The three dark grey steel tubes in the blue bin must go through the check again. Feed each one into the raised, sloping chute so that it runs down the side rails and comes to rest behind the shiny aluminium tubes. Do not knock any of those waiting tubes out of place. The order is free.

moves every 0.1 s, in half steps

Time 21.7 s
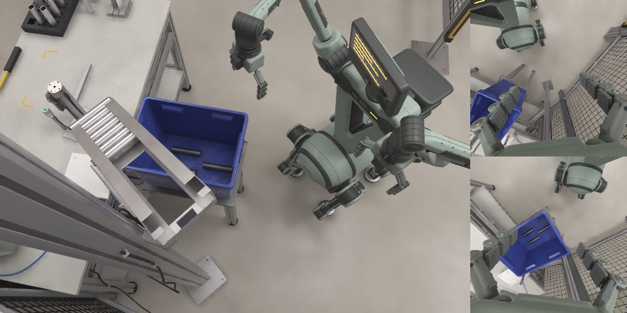C569 R504733400500600500556500417116e543703468 L587733326500600500556500417116e663709316

hold
R500496500 L500496500
R500484500e500484500 L500484500e500484500
R500470500e500468502 L500470500e500468500
R500456500e500458500 L500456500e500458500
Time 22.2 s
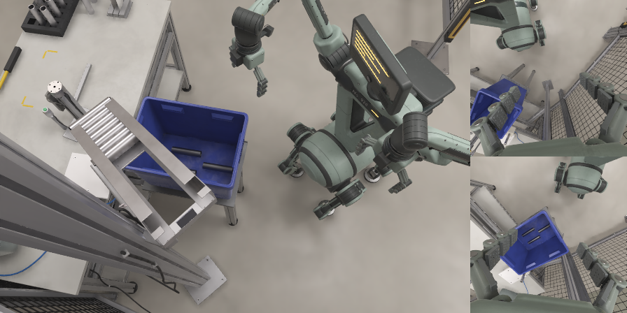C569 R504728400500600500556500417116e543700468 L587728326500600500556500417116e663705316

R500448500e501458496 L500448500e497456504
R500450500e501458496 L500450500e497456504
R500458500e500460500 L500458500e500460500
R500462500e500460502 L500462500e500460498
R500462500e500458502 L500462500e500460500
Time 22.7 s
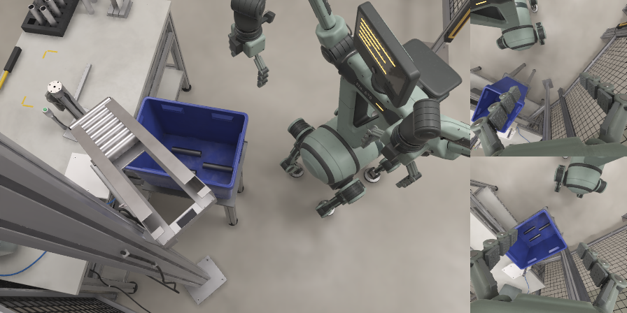C569 R504715400500600500556500417116e543688468 L587715326500600500556500417116e662693316

R500458500e500458500 L500458500e500458500
R500458500e500458500 L500458500e500458500
R500462500e500458502 L500462500e502460498
R500470500e499460506 L500470500e505462497
R500484500e499474506 L500484500e505476497
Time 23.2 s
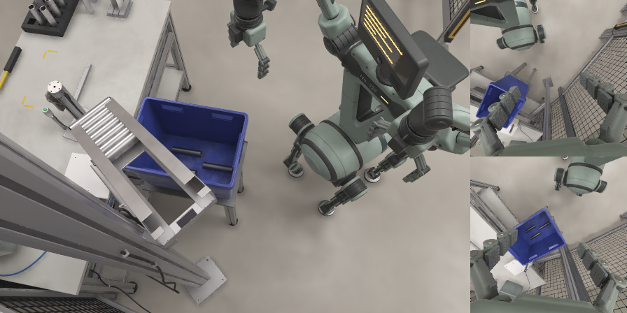C569 R504705400500600500556500417116e543677468 L587705326500600500556500417116e663682316

hold
hold
hold
hold
hold
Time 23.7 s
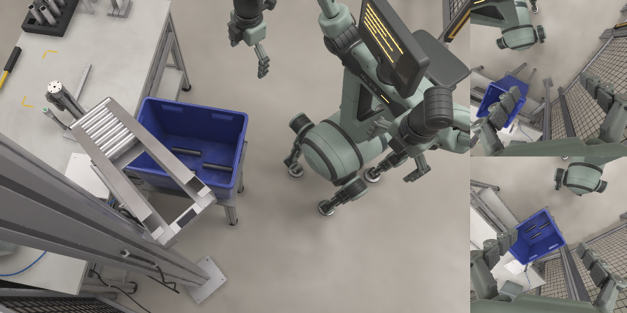C569 R504705400500600500556500417116e543676468 L587705326500600500556500417116e663681316

L498502502
L495506507506496503500
L487516518515488505500
L477526531525478508500
L467532543533470509500
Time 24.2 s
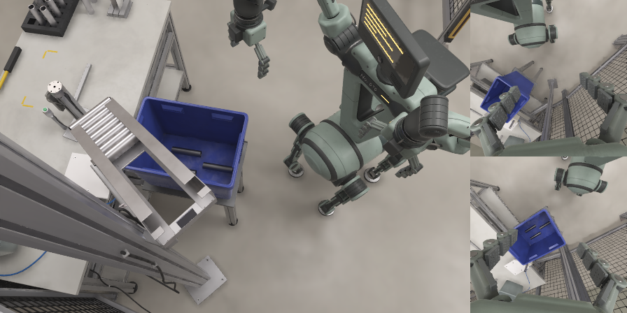C569 R504705400500600500556500417116e543676468 L583710331495599513565513426116e664682314

L462530557545462507500
L459528566556452505500
L454520574567442501500
L449508575576434492500
L448494571584430481500
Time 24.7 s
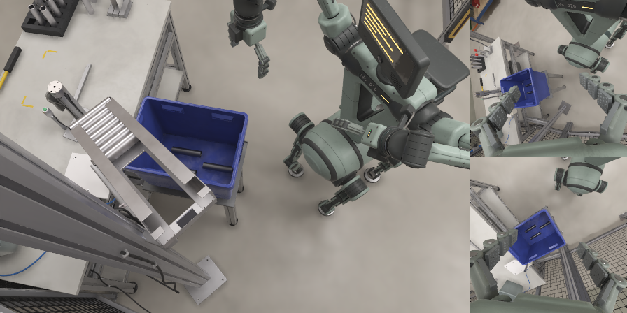C569 R504705400500600500556500417116e543676468 L571715350477577559591539486116e667688308

L446482558590428472500
L443474539593428464500
L442472519594432457500
L443474501593436452500
L448480485587442451500
